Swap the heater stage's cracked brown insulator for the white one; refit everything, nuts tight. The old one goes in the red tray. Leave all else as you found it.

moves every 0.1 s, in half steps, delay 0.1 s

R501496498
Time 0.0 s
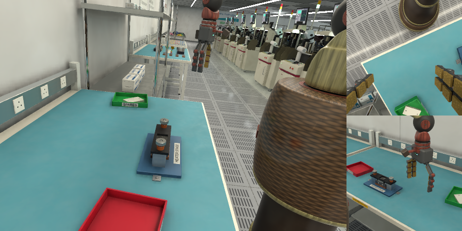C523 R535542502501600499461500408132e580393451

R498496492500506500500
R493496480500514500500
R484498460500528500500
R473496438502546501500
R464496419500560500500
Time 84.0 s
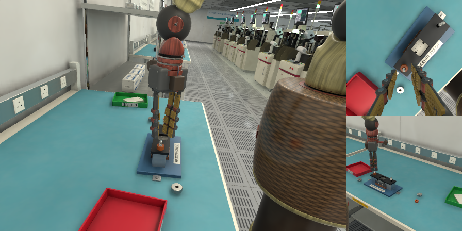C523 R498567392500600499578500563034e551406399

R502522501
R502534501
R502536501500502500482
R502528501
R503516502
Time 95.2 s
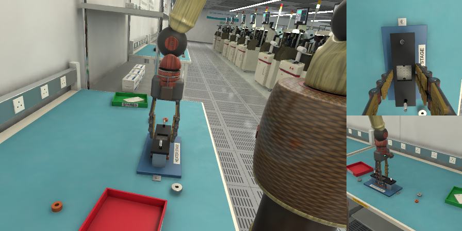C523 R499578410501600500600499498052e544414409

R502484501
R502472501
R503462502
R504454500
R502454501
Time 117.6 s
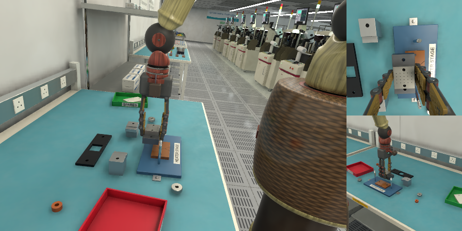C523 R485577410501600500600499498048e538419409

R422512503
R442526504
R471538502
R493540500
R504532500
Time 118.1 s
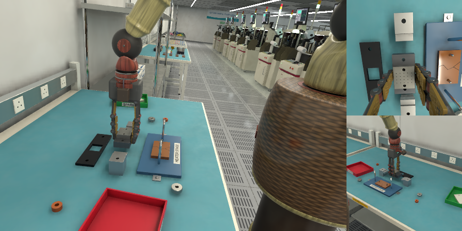C523 R468586411501600500600499498048e529431409

R504516500
R503506502
R503504502
hold
hold
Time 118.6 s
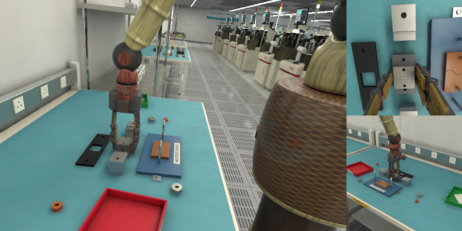C523 R469592411501600500600499498048e527434409

R503492499
hold
R502498501500500500512
hold
hold
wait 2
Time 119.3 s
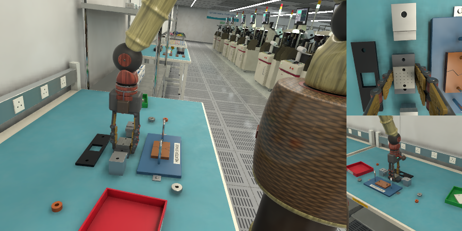C523 R469592411500600500600500498049e527435409

hold
hold
hold
R504494500
R504482500
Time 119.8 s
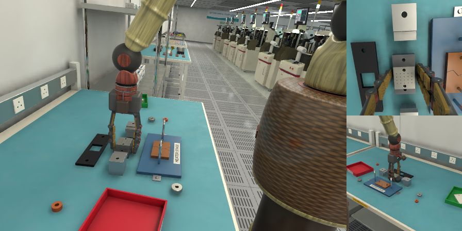C523 R469592411501600500600499498060e527435409

R504468500
R502448501
R506438501
R530450501
R556470500500500500510
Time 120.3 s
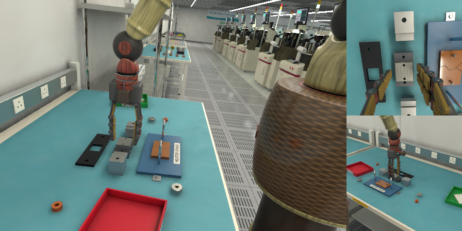C523 R470581411500600500600500498060e533425409

R583488500
R600496498
R602508499
R589514498
R560522500
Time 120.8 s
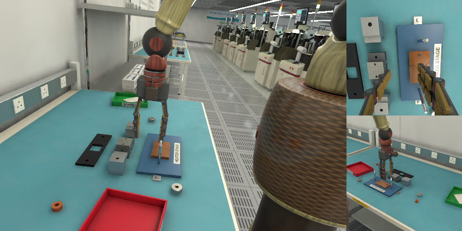C523 R493581410499600500600501498071e542417409

R528522500
R511514502
hold
hold
hold
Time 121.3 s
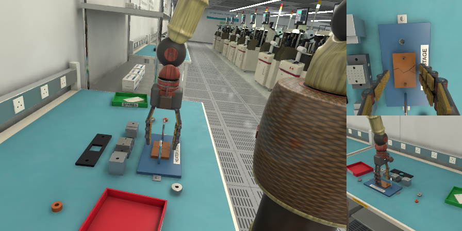C523 R499585410500600500600500498070e541419409

hold
R503502499
R503510499
R503514499
R502514501500500500483
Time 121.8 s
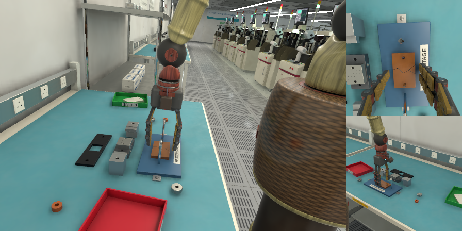C523 R499587410500600500600500498070e540421409

R503512502
R506508501
R504502500
hold
hold
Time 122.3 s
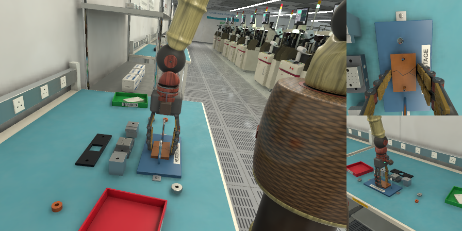C523 R499589410500600500600500498056e539423409

hold
hold
R503496502500498500495
hold
R503496502500500500500
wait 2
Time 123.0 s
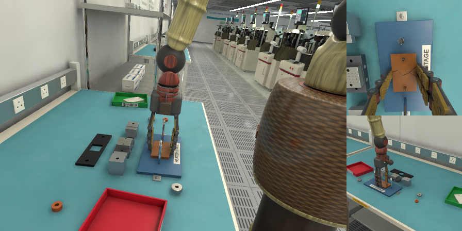C523 R499589410500600500600500498056e539423409

R504486500
R504474500
R504462500
R504458500
R500454500
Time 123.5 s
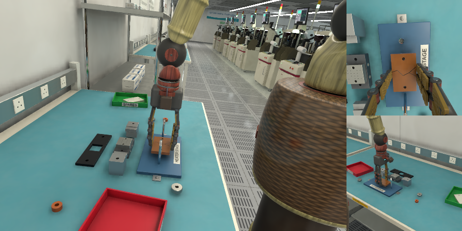C523 R499583410500600500600500498056e542418409

R490454501
R461462500
R432474493
R424486472
R434494446
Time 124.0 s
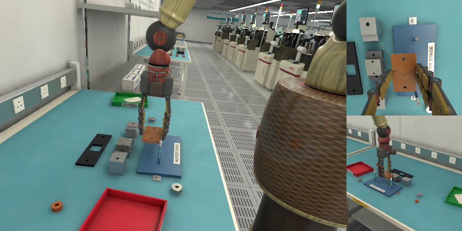C523 R487575407501600500600499498056e541416407

R462496418
R486492400
R500492392
R505494392
R506496395
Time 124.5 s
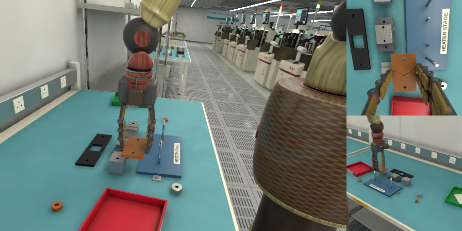C523 R481575381500600502600500498056e539419391

R504496394
R507496393
R509496392
R509498392497500501500
R512504396
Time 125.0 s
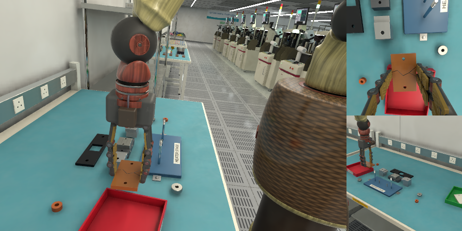C523 R482576351500600501600500498056e541422374

R510516407
R507528423
R505542455
R502550485
R502540501
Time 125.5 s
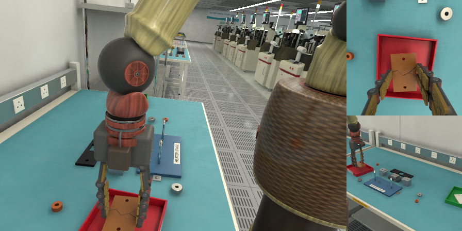C523 R483586334501600501600499498056e539432364

R502524504
R503514502
R504510500
R503504499
R502498501
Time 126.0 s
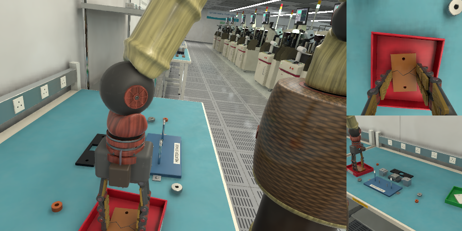C523 R483591334500600501600500498056e537436363

hold
hold
R503496502500500500512
hold
hold
hold
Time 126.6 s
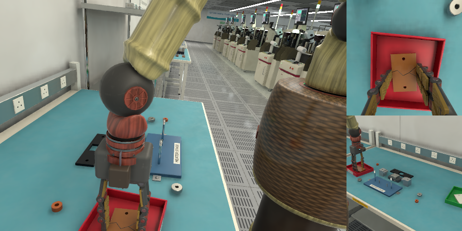C523 R484591334501600501600499498057e537436363

hold
hold
R502494501
R502484501
R502468504500502500500
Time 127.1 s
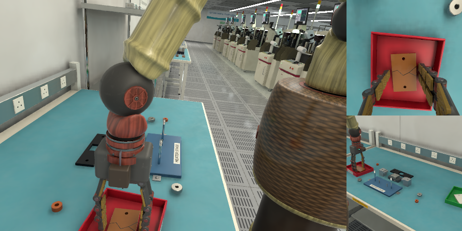C523 R483591334501600501600499498068e538435363

R502444517500506500500
R499430534500510500500
R495442564500512500500
R491466592500512500500
R487486606500512500500
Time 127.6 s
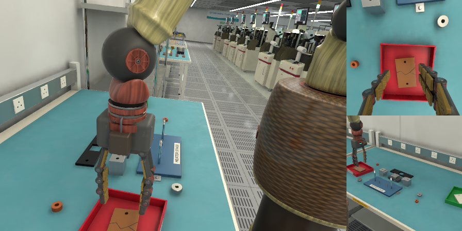C523 R482578344500600500600500490068e540424373

R486494608500512500500
R488498609501512498500
R488498609503512499500
R488496609502510501500
R491496608502510501500
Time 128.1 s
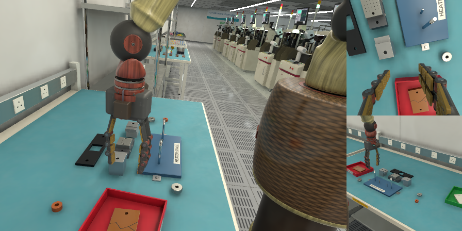C523 R478577374501600500598499479068e537421390

R490496610502512501500
R488496609502512501500
R488496609502510501500
R488498609502510501500
R488498609503512499500
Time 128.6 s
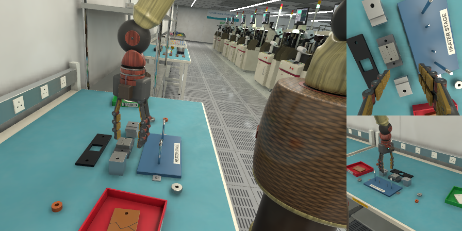C523 R474577403500600499595500469068e535422407

R488496609503512499500
R488496609502512501500
R488496609502510501500
R491496608502510501500
R488496609502512501500
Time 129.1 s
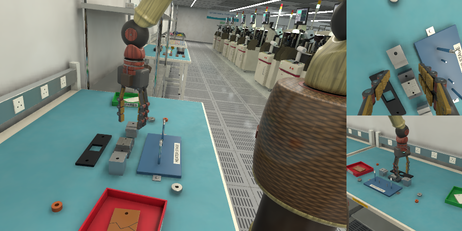C523 R470577433501600499591499459068e534424424

R488496609502512501500
R489498607502512501500
R488498609502512501500
R488498609501510498500
R489498607501510498500
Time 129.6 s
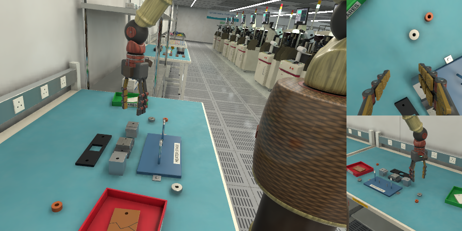C523 R466577463501600499586499449068e533431440

R489498607502512501500
R489498607502512501500
R488498609502512501500
R488500609502512501500
R489502607502512501500
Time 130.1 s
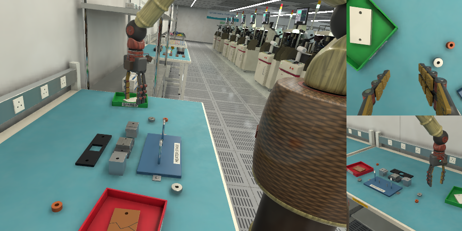C523 R462578492501600499580498440068e532441456

R489504607502512501500
R488504604502512501500
R490508596502510501500
R490510585503510502500
R495512557503508502500
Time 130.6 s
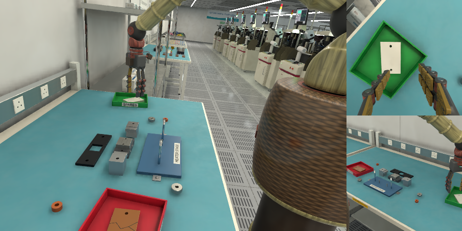C523 R458580521501600499573498432068e532458470

R496508530
R499502509502502501500
hold
R502496497
hold
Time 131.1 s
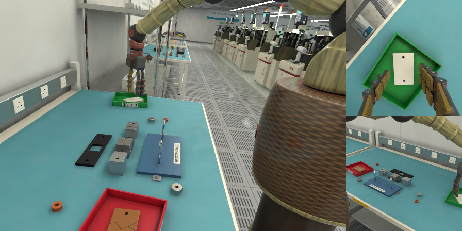C523 R458582528501600500571499430068e532462472

hold
hold
R502496497
R501496494
hold
hold
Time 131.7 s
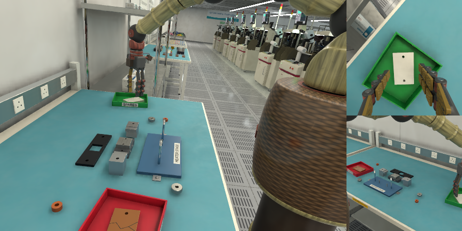C523 R457583527501600500571499430068e532462472

hold
R499506497
R498520496500502500500
R500532496
R499534497502500501485
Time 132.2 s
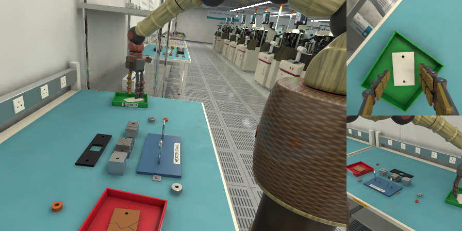C523 R457587527501600500570499429068e531467472

R501526498
R504514498
R504502498
hold
R502496497
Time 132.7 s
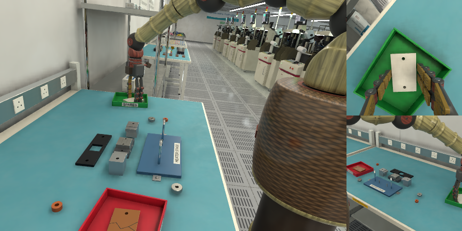C523 R457592527501600500571500429056e531470472

hold
hold
R502496497500500500495
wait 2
R504484498
R503466495500496500500
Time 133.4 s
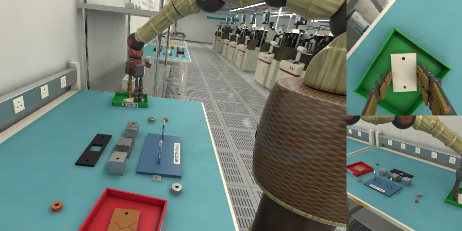C523 R457591527501600500571500429056e531469472

R505438484500490500500
R510420467500486500500
R518432437500484500500
R523456409498484499500
R526480395498484499500
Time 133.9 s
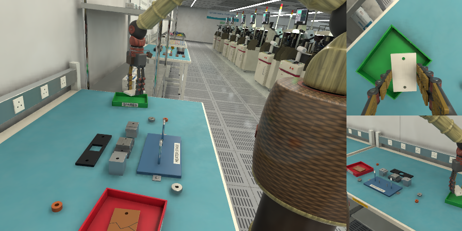C523 R460577514500600500579500439056e533448465

R524490391498484499500
R526498391499484497500
R526498391499484497500
R526496391498484499500
R528494392498484499500
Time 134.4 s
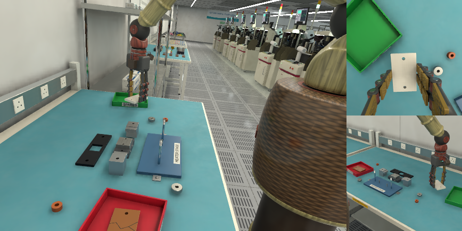C523 R467576485500600501587500452056e535433450

R528494392498486499500
R525496392497486501500
R524496391498484499500
R523496393498484499500
R523496393500486500500
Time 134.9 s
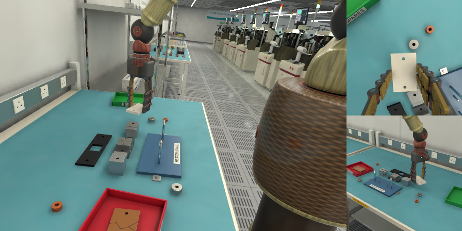C523 R473576455501600501594500465056e536424434

R523496393500484500500
R519496391497484501500
R518496390496484500500
R517496392498484499500
R521496396498484499500
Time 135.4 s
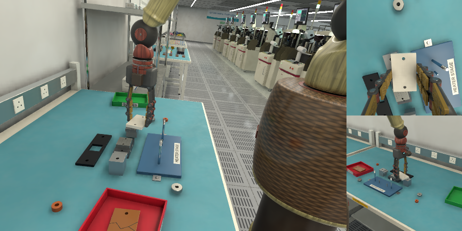C523 R478576424500600501598500479056e537420417

R546496416498482499500
R574498441497482501500
R588504468497484501500
R586512487498486499500
R558520496500488500500
